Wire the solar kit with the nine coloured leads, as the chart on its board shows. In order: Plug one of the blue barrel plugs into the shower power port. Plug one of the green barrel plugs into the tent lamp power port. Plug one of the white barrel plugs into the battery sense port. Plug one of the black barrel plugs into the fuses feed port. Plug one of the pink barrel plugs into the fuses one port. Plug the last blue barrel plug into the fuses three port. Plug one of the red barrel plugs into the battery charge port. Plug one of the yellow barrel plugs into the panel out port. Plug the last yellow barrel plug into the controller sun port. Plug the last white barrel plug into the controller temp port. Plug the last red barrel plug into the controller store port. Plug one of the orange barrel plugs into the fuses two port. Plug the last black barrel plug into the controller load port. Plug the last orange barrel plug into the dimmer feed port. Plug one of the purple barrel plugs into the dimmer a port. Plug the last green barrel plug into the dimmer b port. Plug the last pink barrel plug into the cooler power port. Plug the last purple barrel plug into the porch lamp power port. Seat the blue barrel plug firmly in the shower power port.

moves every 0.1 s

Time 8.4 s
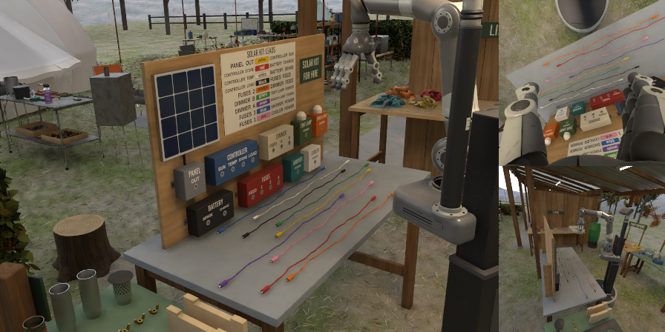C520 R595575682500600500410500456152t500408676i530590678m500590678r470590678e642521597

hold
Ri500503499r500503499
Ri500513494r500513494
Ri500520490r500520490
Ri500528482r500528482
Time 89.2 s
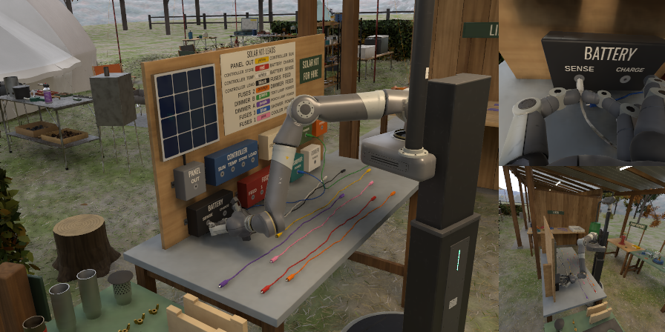C520 R457701651428531562565500576000t500486658i530612667m500509661r470611667e538592640

R494495505t500512493i500492505m500482488r500492505
R491496507t500513492i500492505m500479486r500492505
R490497508t500515491i500492505m500476484r500492504
R490498509t500517489i500494503m500474481
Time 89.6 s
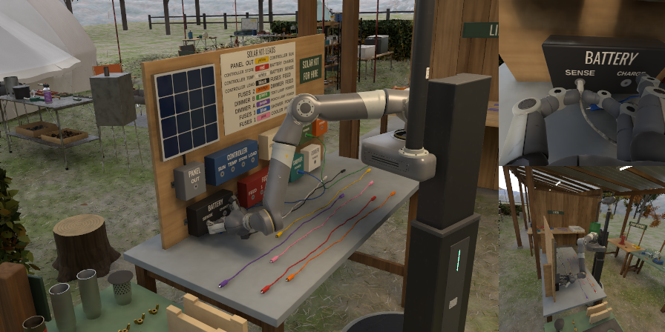C520 R456700651428531561565500576001t500486658i530601674m500509660r470600674e538591641

R492499509t500519488i500497501m500471479
R492499510t500519487m500470478r500496501
Ri500498500r500497501
Ri500497501
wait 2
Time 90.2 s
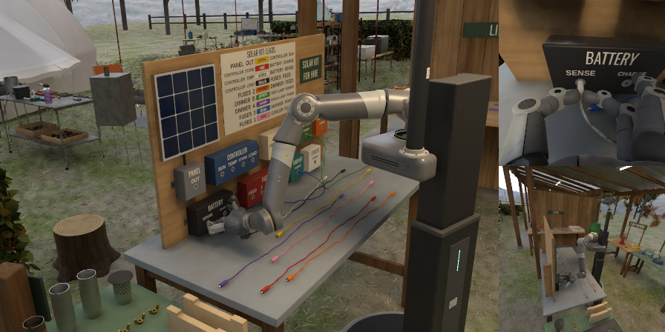C520 R456700651427531561564500576001t500486658i530596676m500510660r470594676e538591641

hold
R496499507t500510494m500483490
R499499504t500501500m500499500
R500499502t500498500m500501500
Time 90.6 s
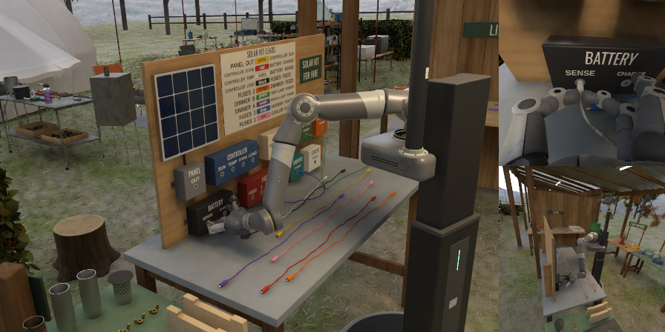C520 R456700652427531561565500576001t500485658i530595676m500509660r470594676e538591641

Rt500497500m500503500
Rt500496500m500505500
R500499501t500491501i500509496m500510500r500509496
R502497499t500486500i500517491m500513500r500519490
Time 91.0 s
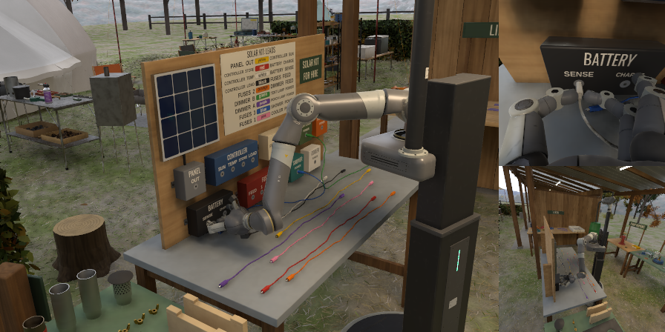C520 R456699652428531562565500576012t500480658i530599675m500516660r470598674e538591641

R503495497t500488500i500517490r500520489
R506492498500499499500t500495500i500516489r500518488
R509489500499497498500i500515489r500513490
R513486501499493494500t500502500r500509492
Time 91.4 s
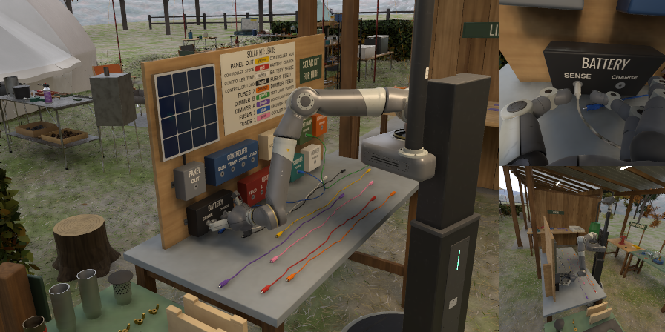C520 R459696651426533559562499578028t500472658i530620661m500524660r470620661e539585642

R515485500499490490500i500507494r500506495
R516486500499488489500
R516489501499487488500i500502498
R516491501499487488500e510469522
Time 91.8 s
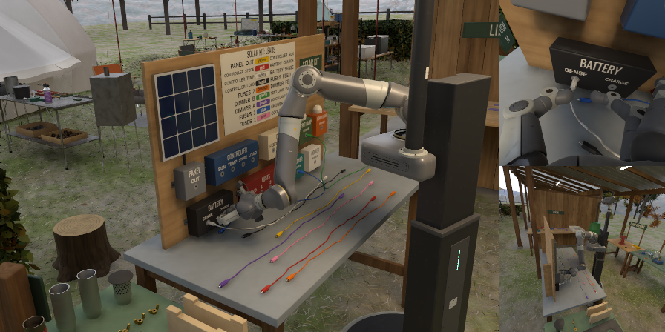C520 R466690651423547544545490589027t500473658i530624657m500524660r470624657e542569650

R516493501499487488500e512469523
R516495501499487488500e512473519
R515495500499488488500e513473518
R515496500499488488500e514475517
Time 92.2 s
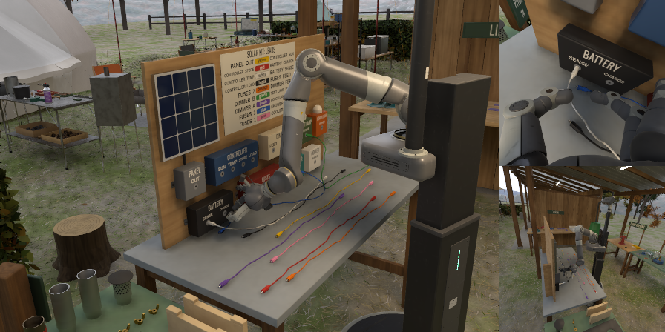C520 R473688651426560529525484595027t500473658i530625656m500524660r470624657e547556659

R515498501499487488500e514477515
R515499501499487488500
R515500501498487488500
R515502501498487488500
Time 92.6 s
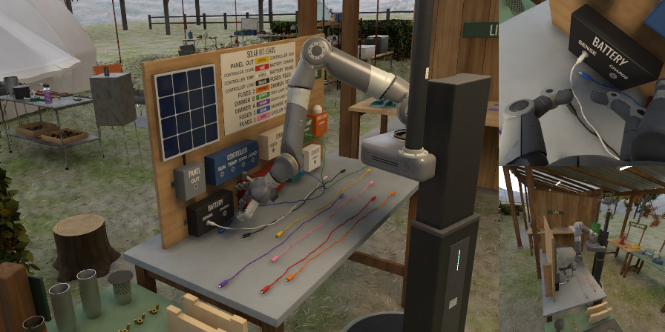C520 R479688651432572516505483598027t500473658i530625657m500524660r470624657e553547665

R515504501499488488500
R513506500499488489500
R512509501499487489500
R510514502499487488500
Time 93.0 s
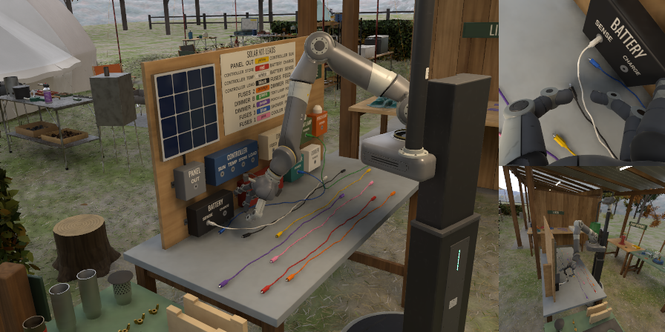C520 R486692651446584502480485597027t500473658i530625657m500524660r470624657e556543669

R507517501498488488500
R504519500499491491500
R502519500500494494500
R501516500
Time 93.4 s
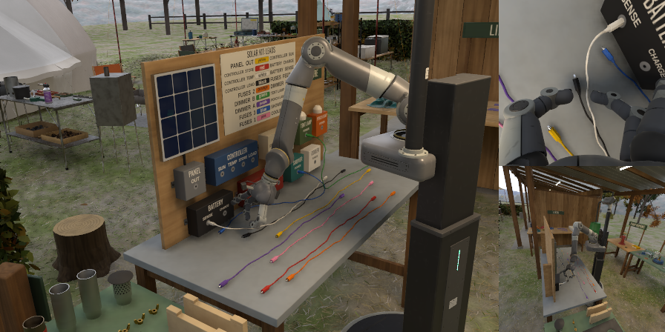C520 R488701651456590495467489594027t500473658i530625657m500524660r470624657e554547669

R500511500
R500505500
hold
hold
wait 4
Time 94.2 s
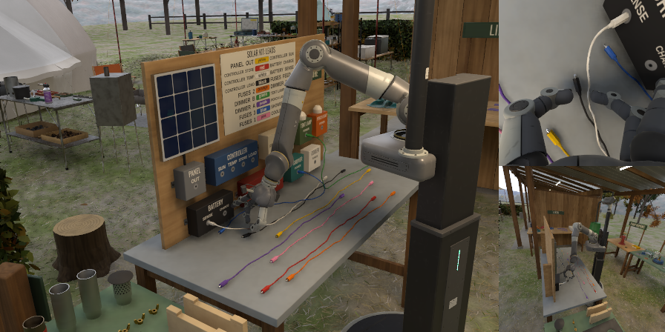C520 R488703651456590495467489594027t500473658i530625657m500524660r470624657e553549669

R500504500499498500500t500501500i500499501m500498499
R500509500499495500500t500505498i500495504m500492496r500496503
R500513502500493499500t500502500i500499501m500497499r500500499
R500515501500492499500t500505498i500495504m500492497r500495504
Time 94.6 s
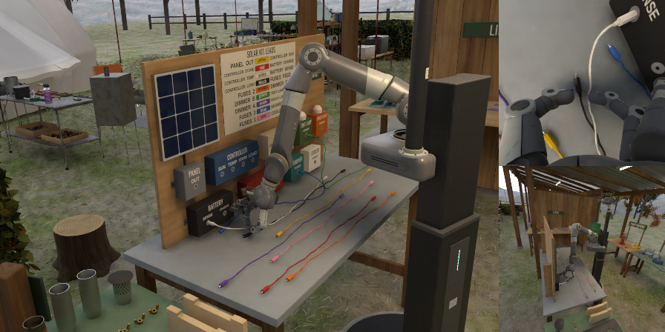C520 R488706651458590492461490591020t500476657i530622659m500519658r470622659e552553673

R500514500500494500500t500499501i500502498m500501502r500503498
R500512501t500504498i500498502m500494498r500499502
R500509500t500501501i500504497m500502502r500503497
R500506500t500503499i500501500m500496499r500499500
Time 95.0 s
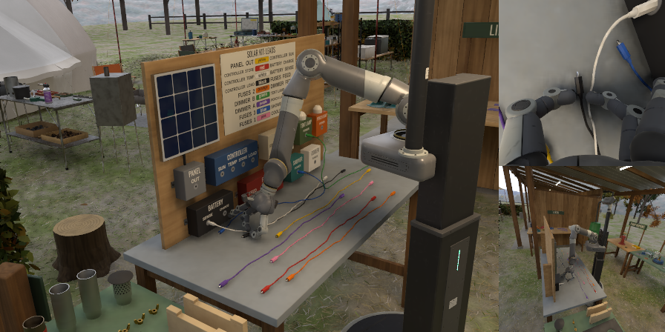C520 R488712651458590490456490589016t500478657i530622659m500517658r470623659e550558676

R500503500t500506498i500496504m500491497r500496503
Rt500500501i500501499m500502502r500502498
Rm500505503
Rt500500501i500503497m500501502r500503497
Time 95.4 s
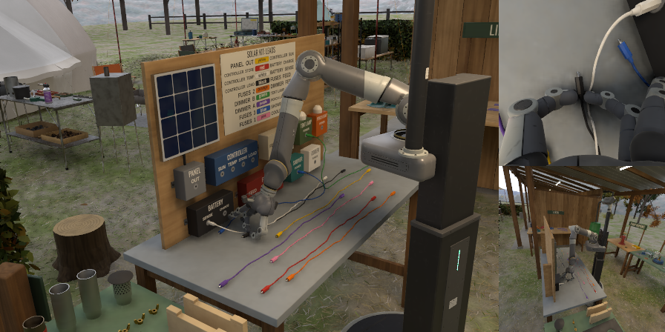C520 R488713651458590490456490589012t500480656i530622660m500516659r470623658e550559676

Rt500505498i500499500m500489495r500497503
Rt500510495i500496504m500481490r500494505
Rt500512494i500493505m500480489r500492506
Rt500511495i500493505m500484492r500492506
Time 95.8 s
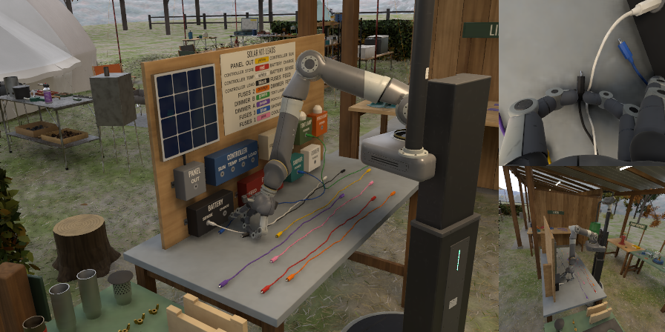C520 R488713651458590490456490589006t500482657i530617664m500512658r470618662e550559676

R500501500t500512494i500492506m500483491r500492506
Rt500513493i500492505m500481489r500492505
R500502500t500514493i500492505r500492505
Ri500496502r500492505
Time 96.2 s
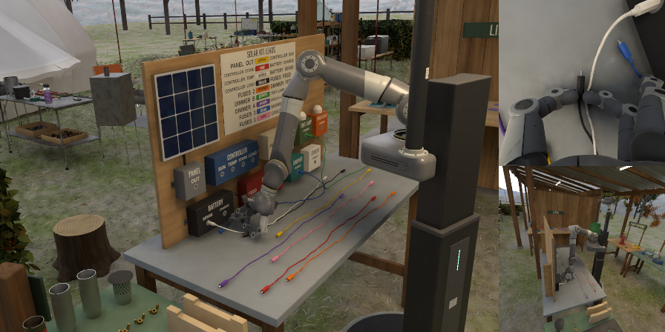C520 R488712651458590490456489589006t500482657i530607671m500511658r470614665e550559676

Ri500494503m500480489r500492505
hold
R500502500t500515492i500494503m500480488r500492505
Ri500494503m500480488r500492505
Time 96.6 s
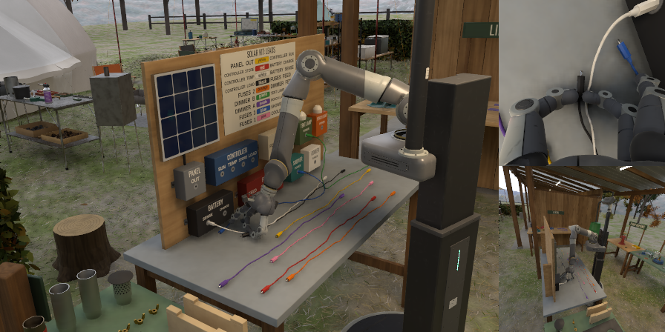C520 R488712651458590490456489589005t500482658i530600674m500511659r470612666e550558676

hold
Ri500496502m500479487r500492505
hold
hold
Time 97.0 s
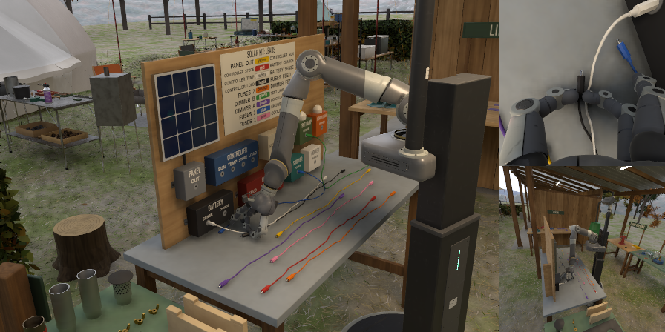C520 R488712651458590491456489589005t500482659i530596676m500511659r470611667e550558675

R500496499
R500489499
R500479500498504500500t500516490i500499500r500492504
R502470503498508501500r500493504
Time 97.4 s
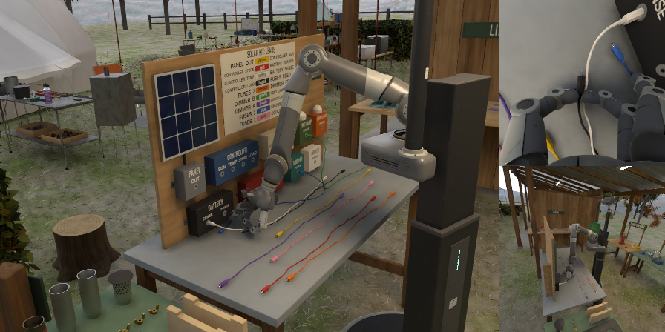C520 R488707651458590491458490590005t500482659i530595676m500511659r470604671e552554675

R506465508499512501500
R512467514499516501500
R516475519498518501500r500495503
R519484525498518501500
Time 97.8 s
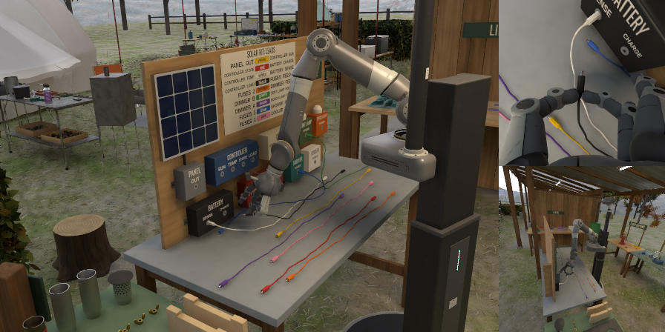C520 R494693659454589500484492598005t500482659i530595676m500511660r470597675e559541673

R520492527499518502500
R520497526499518502500
R519500525499518501500
R519503525499518501500
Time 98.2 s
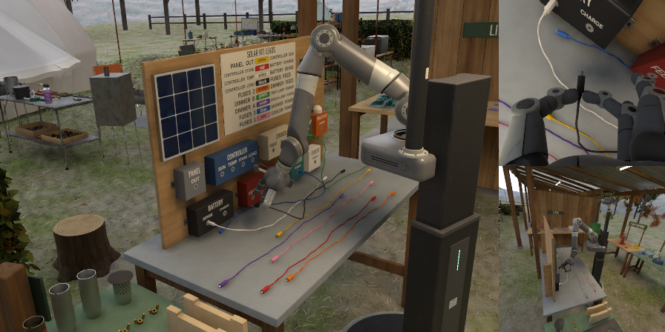C520 R501691669454588509508494599005t500482659i530595676m500511660r470595676e563537678

R519505526499518501500
R518505526499518502500
R516506528499518502500
R514507529499518501500
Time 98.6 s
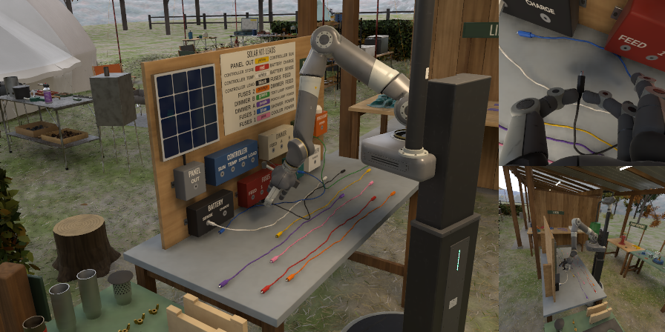C520 R510694683456587522539497592005t500482659i530595676m500511660r470595676e565539684

R510508531499517501500
R506510534499517502500
R497511534499516501500
R489511530499514501500
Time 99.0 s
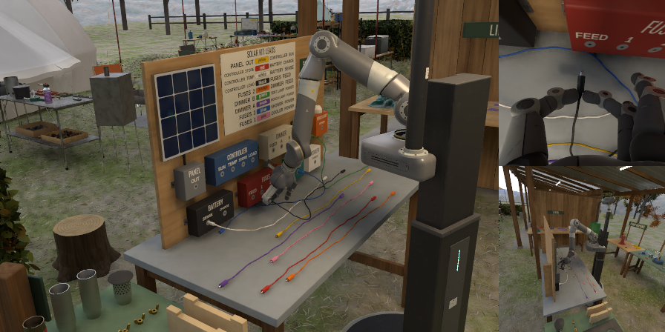C520 R510698698461587530561500579005t500482659i530595676m500511660r470595676e565543688

R485509522500510501500
R485507516500506500500
R487505510
R491503507
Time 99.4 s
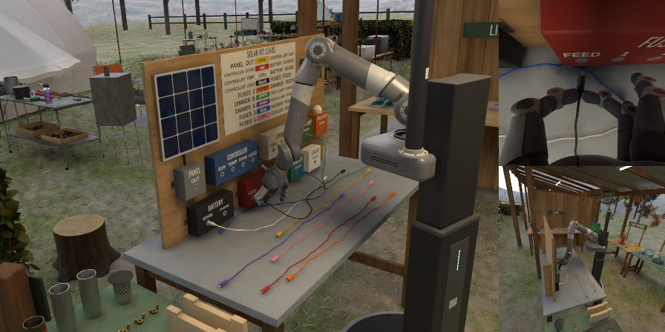C520 R504702705463587533567500574005t500482659i530595676m500511660r470595676e561548688

R496501504
hold
R500500499
hold
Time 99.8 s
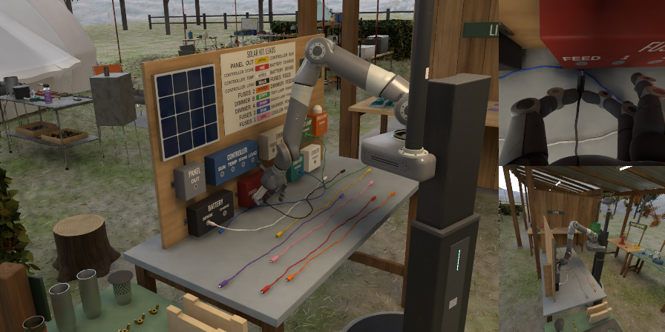C520 R503702705463587533567500574005t500482659i530595676m500511660r470595676e561548688

hold
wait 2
R497499502500500501500
R494499505
R495500505
